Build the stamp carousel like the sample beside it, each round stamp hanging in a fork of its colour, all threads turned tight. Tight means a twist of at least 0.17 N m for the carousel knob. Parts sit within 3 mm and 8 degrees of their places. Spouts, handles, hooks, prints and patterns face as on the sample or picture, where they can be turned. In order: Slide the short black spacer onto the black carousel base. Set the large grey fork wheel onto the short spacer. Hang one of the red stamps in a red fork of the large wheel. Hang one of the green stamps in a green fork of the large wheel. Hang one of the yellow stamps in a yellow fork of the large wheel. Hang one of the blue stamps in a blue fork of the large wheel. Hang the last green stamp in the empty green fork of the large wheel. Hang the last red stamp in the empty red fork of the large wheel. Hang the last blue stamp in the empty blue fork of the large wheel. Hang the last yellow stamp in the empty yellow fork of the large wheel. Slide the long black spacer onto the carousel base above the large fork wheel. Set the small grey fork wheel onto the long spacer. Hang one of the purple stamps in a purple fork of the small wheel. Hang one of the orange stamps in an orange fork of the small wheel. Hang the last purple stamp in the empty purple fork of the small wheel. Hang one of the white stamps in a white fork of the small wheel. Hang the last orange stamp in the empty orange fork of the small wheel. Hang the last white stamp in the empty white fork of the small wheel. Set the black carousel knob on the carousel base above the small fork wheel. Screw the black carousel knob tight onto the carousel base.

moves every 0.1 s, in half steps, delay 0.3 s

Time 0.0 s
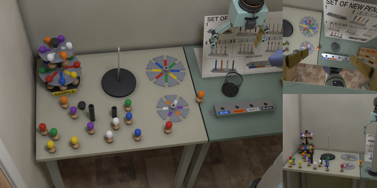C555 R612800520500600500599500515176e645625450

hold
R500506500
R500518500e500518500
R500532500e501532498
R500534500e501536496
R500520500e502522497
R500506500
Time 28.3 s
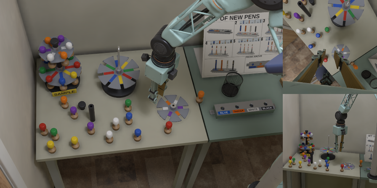C555 R536834475499600501560500580040e591649442

R538552461498504499500
R521544476497504498500
R509530489
hold
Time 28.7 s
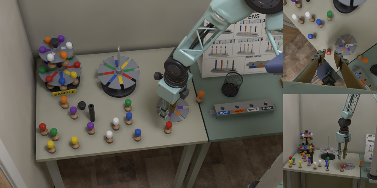C555 R547846463499600501563500578040e586652440

hold
hold
hold
R500512500
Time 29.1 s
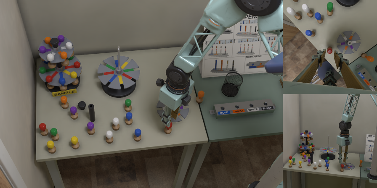C555 R548849462500600500563500577040e584654442

R497524500
R497536500
R500538500
R500534500
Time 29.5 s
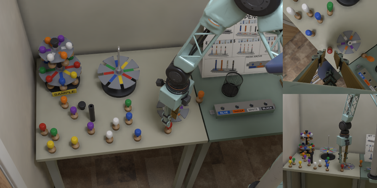C555 R548852462500600500563500577040e582656443

R500526500
R500512500
R500504500
hold
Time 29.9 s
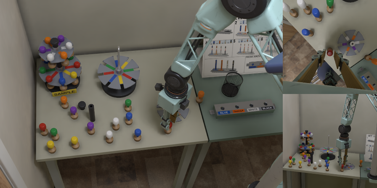C555 R548859462500600500563500577040e577661446

R500500500500500500487
hold
hold
hold
hold
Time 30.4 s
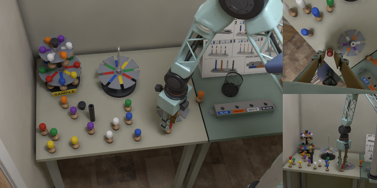C555 R548859462500600500563500577038e576661446

R500490500
R499480502
R494478511
R484482523
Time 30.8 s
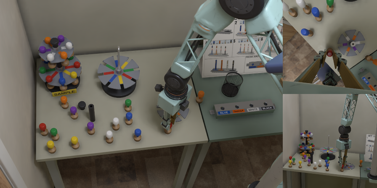C555 R548859462500600500563500577028e577661446

R471486543
R460484560
R451484578
R445482586
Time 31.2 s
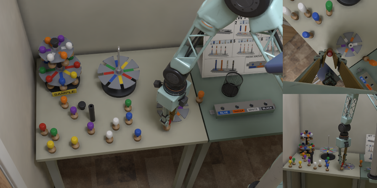C555 R545855466500600500563500577028e579659446

R442482589
R441484591
R442484589
R442484589
